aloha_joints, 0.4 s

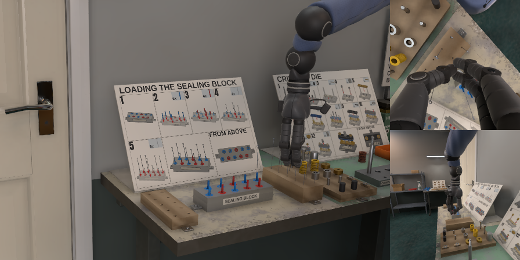R joints 121 42 -120 123 -66 18 73, 630 -185 103, -4 9 -100, -11 99 9, 0, tips 0 -7 176, 15 6 178, -15 5 177. Torso joints 569. Base. Camera 167 1181 559, 47 -84 -26, -87 -50 3
[2.116, 0.727, -2.096, 2.151, -1.152, 0.306, 1.276, 0.00, 0.000, -0.007, 0.176, 0.015, 0.006, 0.178, -0.015, 0.005, 0.177, 0.569, 0.000, 0.000, 0.000]

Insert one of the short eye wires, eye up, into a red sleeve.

[2.203, 0.719, -2.067, 2.139, -1.197, 0.406, 1.268, 0.00, 0.000, -0.002, 0.173, 0.015, 0.001, 0.176, -0.015, 0.000, 0.176, 0.568, 0.000, 0.000, 0.000]
